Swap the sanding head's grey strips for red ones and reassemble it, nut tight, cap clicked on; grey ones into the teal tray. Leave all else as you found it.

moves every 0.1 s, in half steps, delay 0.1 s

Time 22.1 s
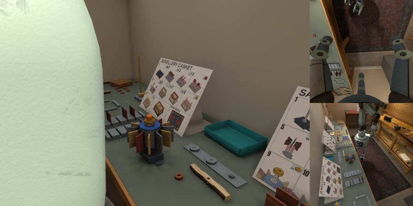C520 R426525339501600500400501508142t500418647i571541647m429541647e483443277

hold
B503502500
B509506500
B519512500
B528518500
B537524500
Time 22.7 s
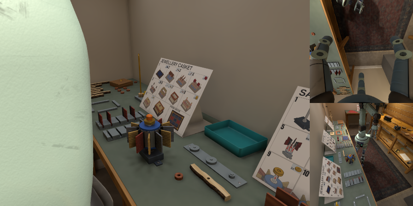C520 R422525346500600500400500508142t500418647i571541647m429541647e479443285

B543528500
B548531500
B551534500
B552535500
B553534500
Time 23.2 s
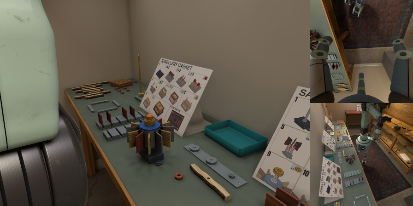C520 R407525375501600500400501508142t500418647i571541647m429541647e464443313

B551533500
B548531500
B543528500
B537524500
B530519500
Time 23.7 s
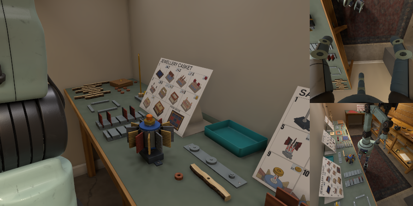C520 R393525401501600500400501508142t500418647i571541647m429541647e450443339

B520513500
B511508500
hold
hold
hold
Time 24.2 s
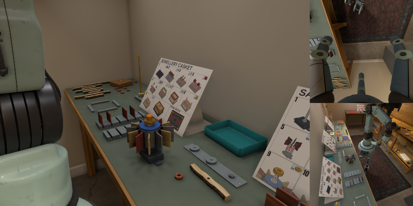C520 R389525407501600500400501508142t500418647i571541647m429541647e446443345

hold
hold
hold
hold
R507502501500502500500t500504500i496498500m504498500
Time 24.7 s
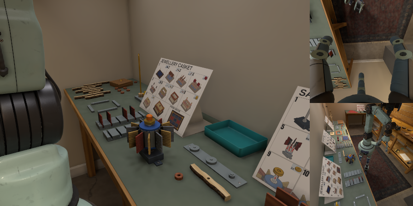C520 R389525407501600500400501508142t500418647i571541647m429541647e446443345

R514504502500504500500t500512500i490494500m510494500
R527508505500508500500i490494500m510494500
R541512507500512500500t500510499i491495499m509495499
R555516508500518500500t500506500i491495500m509495500
R565520510500522500500t500505500i490495500m510495500
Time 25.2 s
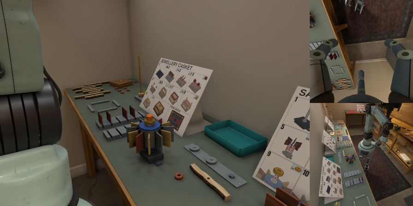C520 R398528409500600500402500518116t500433647i557533647m443533647e449443342

R572524511500522500500t500505500i490494500m510494500
R577524511502524499500t500507500i490494500m510494500
R580526512501524497500t500508500i490494500m510494500
R579526510501524497500t500508500i490494500m510494500
R577526511499524498500t500508500i490494500m510494500
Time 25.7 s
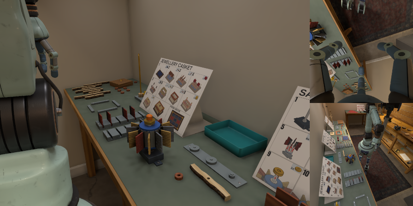C520 R419535412500600500408500539086t500443647i542524647m458524647e449442336

R578526513500524500500t500508500i490494500m510494500
R578528513501524497500t500509500i496497500m504497500
R578526513501526497500t500511500i496498500m504498500
R578526513501526497500t500512500
R580526512501524497500t500506499i489494497m511494497
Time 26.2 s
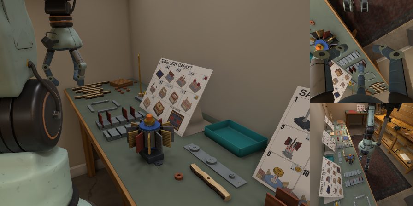C520 R440542415499600500420500560062t500459647i533519647m467519647e445442337

R580528512501524497500t500504500i499499500m501499500
R577528511499524498500t500502500
R578528513499524498500
R578528513501524497500
R580528512501524497500i501501500m499501500
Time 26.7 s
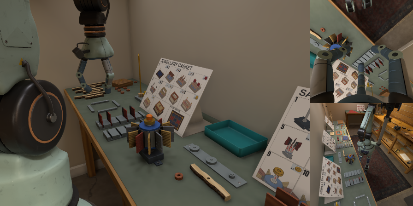C520 R462550418499600500436500577057t500463647i532518647m468518647e444443346

R577528511501524497500
R580528512499526498500
R578528513499524498500
R573528513501522497500
R568526511502522499500
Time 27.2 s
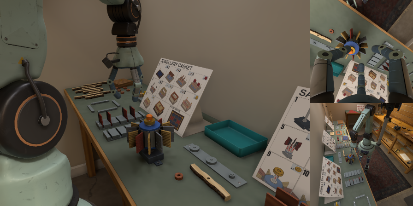C520 R483557421499600500455500589058t500463647i532519647m468519647e450446358

R558522509500518500500
R546518507499514498500
R529512506501510497500
R515506504
R507504501499502498500
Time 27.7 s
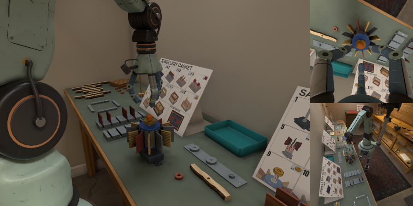C520 R494561423499600500465500594058t500463647i532519647m468519647e455448364

hold
hold
hold
hold
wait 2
R497508499t500512500i489494500m511494500
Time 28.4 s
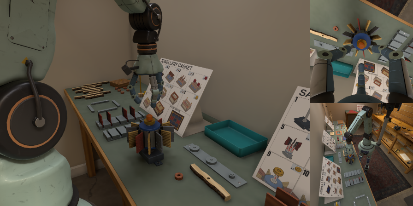C520 R494561423500600499466501594058t500463647i532519647m468519647e455448365

R496518495
R496526495t500508500i492496500m508496500
R496528497t500506498i491495497m509495497
R500528500t500503500i497498500m503498500
R500528500t500507498i492495497m509495497
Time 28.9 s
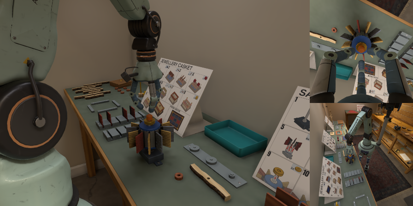C520 R493568422500600499466501594029t500477646i519511646m481511646e457449367

R500528500t500500501i501500501m499500501
R500528500i502501501m498501501
R500524500
R500516500
R500508500
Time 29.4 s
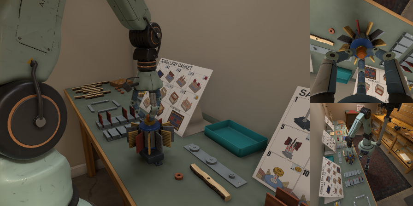C520 R493575422500600499466501594030t500477647i520512647m480512647e459451371

R500504500
hold
hold
Rt500505500i496497500m504497500
hold
Rt500505500i495497500m505497500
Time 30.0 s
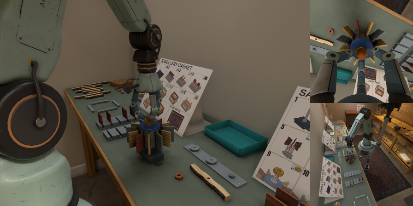C520 R493575422500600499466501594024t500480647i518510647m482510647e459451372

Rt500505500i495498500m505497500
Rt500505500i495498500m505498500
Rt500505500i497499500m501500500
Rt500504498i493496497m507496497
Rt500512493i483490489m518490489
Rt500518489i475486482m526485482
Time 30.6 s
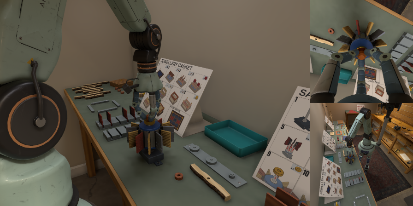C520 R493575422500600500466500594016t500485647i514508647m485508647e459451372

hold
Ri477488484
R500498500i477488485m524486484
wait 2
Rt500518490i476488484m525486483
hold
R500496500i475487483m526485482
Rt500519489m526485481
Ri474487482m527485481
Rm527484480
Rt500520488i474486481
hold
R500492500
R500486500
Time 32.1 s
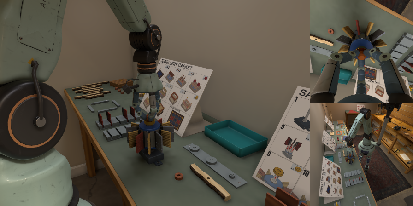C520 R493575422500600499466501594013t500486646i513507646m486508646e459451371

R499484498
R500488500501500502500
hold
R500498500t500519489i474488482
hold
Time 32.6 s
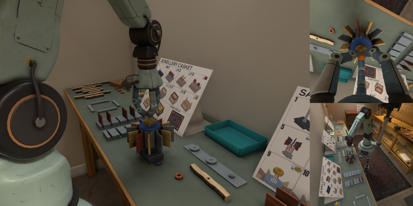C520 R493572422499600500466500594013t500486646i513507646m486508646e458450370

hold
hold
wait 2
R502502499
hold
hold
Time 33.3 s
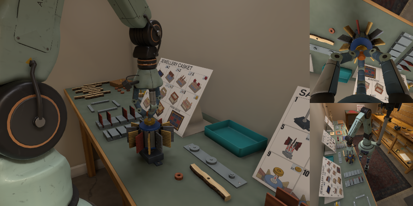C520 R493572422499600500466500594013t500486646i512507646m486507646e458450370

hold
R500488500t500515492i479490487m523487485
R502478499500502500500t500512494i482493490m520489488
R513478494500514500500t500510495i485494492m517491490
R529484486500528500500t500508496i487495494m515492492
R552502474500546500500t500507497i489496495m514493493
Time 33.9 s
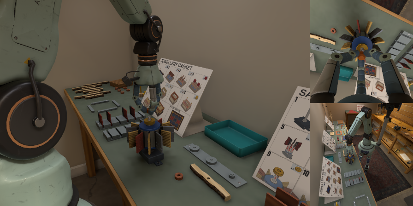C520 R495568421500600500473500596014t500486646i512508646m486508647e458449367

R571520463498564501500i490496495m513494493
R585536456498578501500t500506497i490497495
R594546452499586498500i491497496m512494494
R600552449499590498500m511494494
R597556448499590498500t500505497i491497496
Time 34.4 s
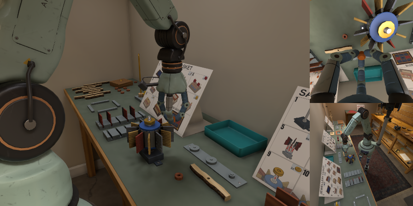C520 R517576410499600500540500592015t500485646i513508646m486508647e472454371

R593558450499586498500t500505498
R594560452499586498500i492497496
R592560452499584498500m511495495
R587560455499580498500
R575554461499570498500
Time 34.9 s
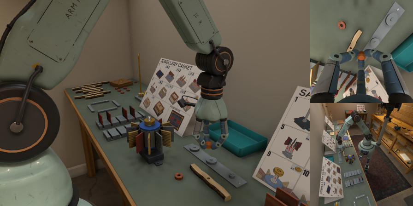C520 R542592396499600500594501534015t500485646i513508646m486508647e493466373

R560546468499556498500i492497497
R539534481501536497500
R522522489501520497500
R509510496499510498500
R504504498
